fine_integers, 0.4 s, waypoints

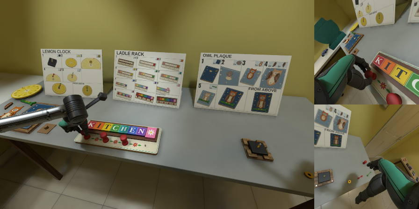R 421 -411 270, -1 0 -100, 69 -72 -1, 96, tips 15 -12 123, 21 106 124, 4 106 125, -13 107 122, -28 104 102. L 434 409 62, 0 3 -100, -38 -92 -3, 19, tips 15 -29 124, 24 -64 125, 6 -64 125, -10 -42 56, -22 -41 51. Base. Head 11 32. Camera 149 18 494, 75 17 -63, 20 -98 -3
42107,-41143,26999,-29095,-11729,96,9600,1497,-1204,12306,2111,10565,12424,396,10633,12532,-1253,10669,12162,-2814,10437,10222,43414,40908,6184,-30497,6091,48,1942,1537,-2919,12406,2419,-6354,12499,599,-6370,12503,-985,-4201,5625,-2192,-4136,5109,0,0,0,1992,5507

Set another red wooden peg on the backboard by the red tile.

42112,-41146,26997,-29095,-11730,98,9600,1492,-1200,12307,2112,10562,12425,393,10631,12533,-1256,10666,12164,-2815,10434,10224,43443,40912,6028,-29176,10640,194,442,1686,-5174,11605,2169,-5254,12199,597,-5268,12096,-990,-4261,5615,-2139,-4090,5153,6,23,7,2008,5491
